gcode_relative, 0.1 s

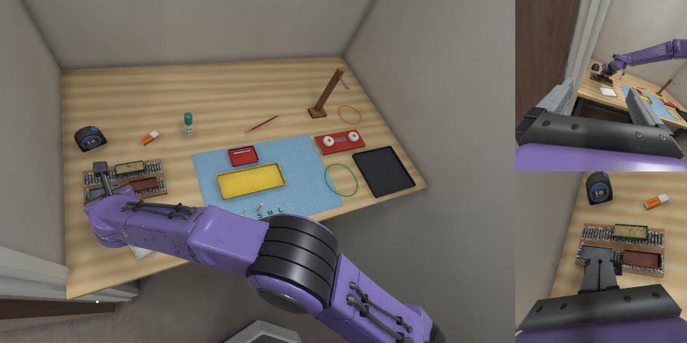R 711 -390 81, 53 -40 -74, -61 -80 0, 7. L 485 72 252, 55 -83 -7, -81 -56 20, 94. Camera 415 -216 719, -5 -51 -86, -94 -27 21

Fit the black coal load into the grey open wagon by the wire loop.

T1 G91 G1 X3.7 Y-1.0 Z-1.4 A0.2 B0.3 C-2.3 S0.0
